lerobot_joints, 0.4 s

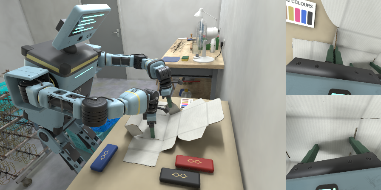R joints 107 13 -97 78 84 -79 51, 536 -36 835, 0 0 -100, 26 -97 0, 99. L joints 105 25 -82 79 72 -85 54, 612 134 899, 18 0 -98, 0 -100 0, 3. Torso joints 421. Base. Camera 756 -800 1452, -28 85 -45, 96 28 -8
{"right_j1.pos": 106.9, "right_j2.pos": 13.1, "right_j3.pos": -97.4, "right_j4.pos": 77.8, "right_j5.pos": 83.9, "right_j6.pos": -79.3, "right_j7.pos": 50.6, "right_grip.pos": 90, "left_j1.pos": 104.7, "left_j2.pos": 24.7, "left_j3.pos": -82.3, "left_j4.pos": 79.1, "left_j5.pos": 71.9, "left_j6.pos": -85.3, "left_j7.pos": 53.8, "left_grip.pos": 3, "t1.pos": 420.7, "forward.pos": 0.0, "left.pos": 0.0, "turn_left.pos": 0.0}

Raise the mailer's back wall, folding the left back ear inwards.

{"right_j1.pos": 105.7, "right_j2.pos": 12.8, "right_j3.pos": -98.2, "right_j4.pos": 76.5, "right_j5.pos": 83.1, "right_j6.pos": -78.4, "right_j7.pos": 51.1, "right_grip.pos": 91, "left_j1.pos": 102.1, "left_j2.pos": 30.8, "left_j3.pos": -85.3, "left_j4.pos": 94.8, "left_j5.pos": 66.5, "left_j6.pos": -83.3, "left_j7.pos": 64.2, "left_grip.pos": 4, "t1.pos": 420.2, "forward.pos": -0.1, "left.pos": -0.2, "turn_left.pos": 0.0}
